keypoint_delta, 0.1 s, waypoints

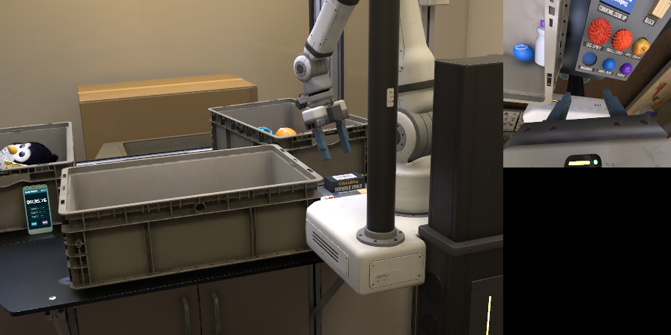R 196 394 1447, 25 94 -22, 79 -7 61, 62. Base. Camera 626, -1 28 96, 100 5 0

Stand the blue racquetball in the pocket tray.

R387510477544486477520488503 B500500500
